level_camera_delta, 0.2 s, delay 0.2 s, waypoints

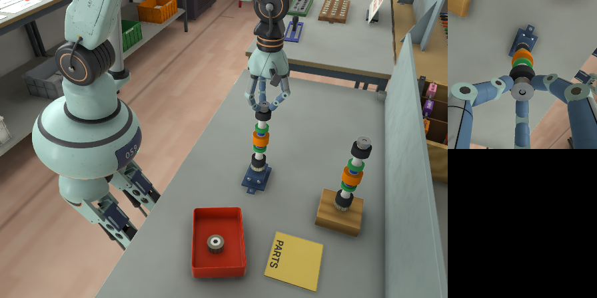R 106 479 741, 0 100 0, -90 0 43, 27, tips 0 -21 146, 19 11 147, -19 10 147. Base. Camera 745, 1 65 76, 100 -1 0

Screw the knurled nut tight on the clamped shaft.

R500500500500514500481t500515493i481489489m521488488 B500500500
